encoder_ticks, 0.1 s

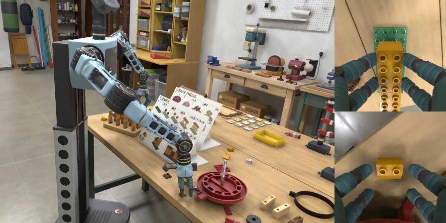R joints 65 41 -102 54 89 -48 -84, 556 -349 804, 14 2 -99, -18 98 0, 44, tips 19 -30 131, 19 31 131, -19 30 131, -19 -31 131. L joints 49 111 -104 109 86 -35 27, 185 538 863, 0 0 -100, -88 -48 0, 25, tips 19 20 130, 19 -21 130, -19 -21 130, -19 20 130. Torso joints 803. Base. Camera 544 -1370 1501, -9 94 -33, 99 12 7
2790,2511,890,2663,3066,1498,1089,44,19,-30,131,19,31,131,-19,30,131,-19,-31,131,2605,3312,859,3290,3028,1648,2354,25,19,20,130,19,-21,130,-19,-21,130,-19,20,130,803,0,0,2048

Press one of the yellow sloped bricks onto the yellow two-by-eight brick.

2790,2511,890,2663,3065,1498,1090,45,19,-30,130,19,31,131,-19,31,131,-19,-30,131,2604,3308,858,3286,3029,1649,2353,10,19,-5,119,19,17,109,-19,17,109,-19,-17,109,802,0,0,2048
